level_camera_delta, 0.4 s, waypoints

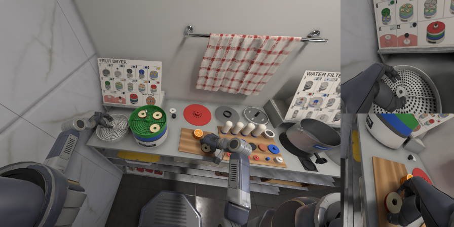R 219 673 296, 5 100 6, -63 -1 78, 36, tips 15 12 125, 15 81 125, 6 43 74, -10 41 66, -22 39 60. L -391 632 443, 39 91 15, 37 0 -93, 44, tips 15 -18 124, 24 -76 125, 6 -77 126, -10 -40 66, -21 -39 60. Base. Head 5 50. Camera 1501, 0 77 64, 100 0 0

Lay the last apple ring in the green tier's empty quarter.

R500500500500500500483t500508499i501492499m500500496r500500496l501500497 L500500500500500500501t500500500i500499500m500501500r500500500l500500499 E501499
